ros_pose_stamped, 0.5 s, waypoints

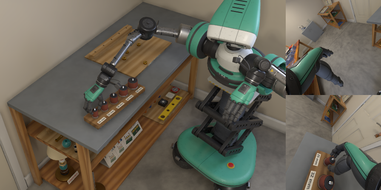R 723 -342 80, 3 -1 -100, 100 -9 3, 32, tips 15 22 124, 24 69 126, 6 69 126, -10 43 56, -22 42 51. L 441 250 308, 0 0 -100, -100 0 0, 96, tips 15 12 123, 21 -106 124, 4 -106 125, -13 -107 122, -28 -104 102. Base. Camera 1440 750 1337, -52 -54 -67, -73 69 1
right_pose: {position: {x: 0.7231, y: -0.3422, z: 0.0800}, orientation: {x: 0.737, y: 0.676, z: 0.008, w: 0.012}}
right_gripper: {position: 0.0319}
right_thumb: {thumb_x: 0.0146, thumb_y: 0.0224, thumb_z: 0.1244}
right_index: {index_x: 0.0237, index_y: 0.0695, index_z: 0.1257}
right_middle: {middle_x: 0.0060, middle_y: 0.0691, middle_z: 0.1256}
right_ring: {ring_x: -0.0100, ring_y: 0.0430, ring_z: 0.0564}
right_little: {little_x: -0.0220, little_y: 0.0416, little_z: 0.0511}
left_pose: {position: {x: 0.4409, y: 0.2495, z: 0.3081}, orientation: {x: 0.707, y: -0.707, z: 0.000, w: 0.000}}
left_gripper: {position: 0.0960}
left_thumb: {thumb_x: 0.0151, thumb_y: 0.0120, thumb_z: 0.1231}
left_index: {index_x: 0.0211, index_y: -0.1057, index_z: 0.1242}
left_middle: {middle_x: 0.0040, middle_y: -0.1062, middle_z: 0.1253}
left_ring: {ring_x: -0.0125, ring_y: -0.1069, ring_z: 0.1215}
left_little: {little_x: -0.0281, little_y: -0.1044, little_z: 0.1022}
base: {forward: 0.0000, left: 0.0000, turn_left: 0.000}

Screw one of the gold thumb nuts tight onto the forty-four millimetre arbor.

right_pose: {position: {x: 0.6606, y: -0.3832, z: 0.1242}, orientation: {x: 0.734, y: 0.679, z: 0.005, w: 0.009}}
right_gripper: {position: 0.0392}
right_thumb: {thumb_x: 0.0147, thumb_y: 0.0190, thumb_z: 0.1244}
right_index: {index_x: 0.0237, index_y: 0.0739, index_z: 0.1256}
right_middle: {middle_x: 0.0060, middle_y: 0.0735, middle_z: 0.1255}
right_ring: {ring_x: -0.0099, ring_y: 0.0419, ring_z: 0.0635}
right_little: {little_x: -0.0207, little_y: 0.0388, little_z: 0.0589}
left_pose: {position: {x: 0.4407, y: 0.2498, z: 0.3082}, orientation: {x: 0.707, y: -0.707, z: 0.000, w: 0.000}}
base: {forward: 0.0001, left: 0.0001, turn_left: 0.000}
